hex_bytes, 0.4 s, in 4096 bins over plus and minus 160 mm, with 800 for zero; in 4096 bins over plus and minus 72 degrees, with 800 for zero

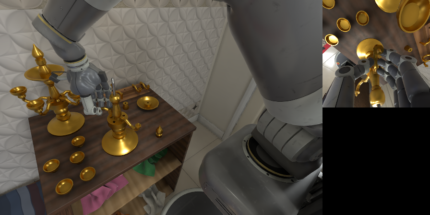R -194 382 445, 12 98 16, 1 -16 99, 6, tips 0 -17 176, 30 12 178, 0 12 178, -30 13 178. Base. Camera 571, 5 63 77, 100 -8 0

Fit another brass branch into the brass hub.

8127EE87A800800800FFF800800800800800800800800800800800800800800800
